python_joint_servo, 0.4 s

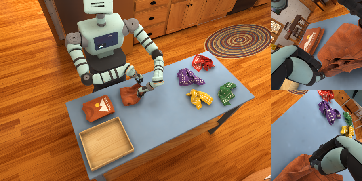R joints 73 17 -66 93 84 -76 33, 399 131 944, -2 -8 -100, 25 96 -9, 0, tips 13 40 101, 19 44 104, 4 45 104. L joints 59 32 -36 70 125 -102 -45, 527 94 945, 8 -10 -99, 36 93 -7, 0, tips 12 -34 103, 18 -46 105, 3 -45 104. Torso joints 285. Base. Camera 1167 -294 2098, -50 27 -82, 43 90 3
right.servo_j([1.275, 0.302, -1.156, 1.631, 1.472, -1.332, 0.578])
right.gripper.move(0.000)
right.move_thumb(0.013, 0.040, 0.101)
right.move_index(0.019, 0.044, 0.104)
right.move_middle(0.004, 0.045, 0.104)
left.servo_j([1.027, 0.567, -0.636, 1.230, 2.180, -1.783, -0.787])
left.gripper.move(0.000)
left.move_thumb(0.012, -0.034, 0.103)
left.move_index(0.018, -0.046, 0.105)
left.move_middle(0.003, -0.045, 0.104)
torso.move(0.285)
base.move(0.000, 0.000, 0.000)

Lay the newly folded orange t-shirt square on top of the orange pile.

right.servo_j([1.277, 0.325, -1.143, 1.657, 1.493, -1.334, 0.571])
right.move_thumb(0.015, 0.052, 0.095)
right.move_index(0.017, 0.034, 0.099)
right.move_middle(0.004, 0.039, 0.101)
left.servo_j([1.042, 0.572, -0.645, 1.250, 2.182, -1.783, -0.748])
left.move_thumb(0.014, -0.042, 0.101)
left.move_index(0.017, -0.039, 0.102)
left.move_middle(0.004, -0.044, 0.104)
